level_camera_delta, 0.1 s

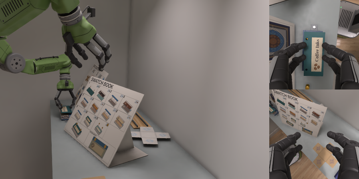R -124 97 778, 28 79 54, 89 0 -46, 63, tips 18 -40 147, 18 40 147, -18 40 147, -18 -40 147. L -364 433 1378, 10 95 -28, -94 0 -34, 36, tips 18 26 147, 18 -26 146, -18 -29 147, -18 29 147. Base. Camera 496, 1 22 97, 100 -6 0

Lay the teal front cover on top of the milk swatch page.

R499500500500500500501t500500500i500501500m500500500r500501500 L500506500501499500501t500500500i500500500m500539483r500461483 B500500500
